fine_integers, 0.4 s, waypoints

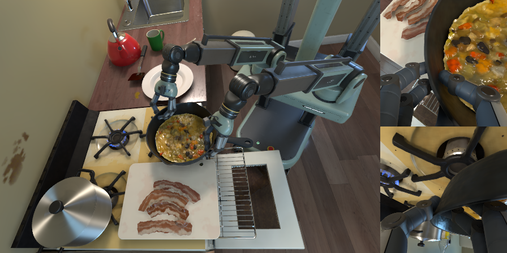R 687 -352 1006, 64 3 -77, -25 95 -17, 0, tips 0 -11 145, 12 13 146, -12 -2 142. L 711 -114 1003, 63 -16 -76, -43 -89 -17, 0, tips 0 2 141, 12 -21 147, -12 -8 147. Camera 935 82 1623, -36 -41 -84, -57 81 -15
68669,-35233,100591,-3918,24136,-1004,31,0,-1145,14464,1151,1342,14565,-1152,-151,14240,71129,-11419,100344,-28506,7475,-10791,0,0,157,14116,1152,-2070,14666,-1151,-772,14707

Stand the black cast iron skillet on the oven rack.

64777,-17443,101731,-2610,24251,-1471,49,0,1742,12716,1152,-793,13562,-1151,-1452,13393,69741,4051,101623,-28284,9739,-11070,75,0,-1734,12751,1151,593,13564,-1152,1649,13259
